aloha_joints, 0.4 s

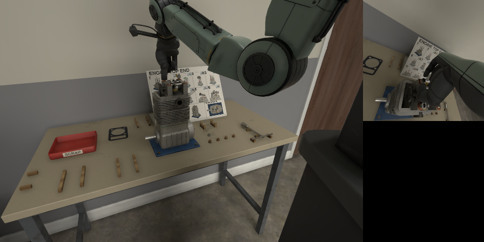R joints -46 10 106 -23 -87 36, 502 342 1041, 0 0 -100, 100 9 0, 12, tips 22 34 129, 23 78 131, 8 52 89, -14 48 79. Torso joints 830. Base. Camera -214 221 1218, 89 7 -45, 8 -100 -1
[-0.805, 0.183, 1.855, -0.409, -1.524, 0.624, 0.10, 0.022, 0.034, 0.129, 0.023, 0.078, 0.131, 0.008, 0.052, 0.089, -0.014, 0.048, 0.079, 0.830, 0.000, 0.000, 0.000]

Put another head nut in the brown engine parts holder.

[-0.804, 0.182, 1.857, -0.407, -1.524, 0.622, 0.04, 0.022, 0.039, 0.129, 0.024, 0.073, 0.131, 0.008, 0.052, 0.089, -0.014, 0.048, 0.079, 0.830, 0.000, 0.000, 0.000]
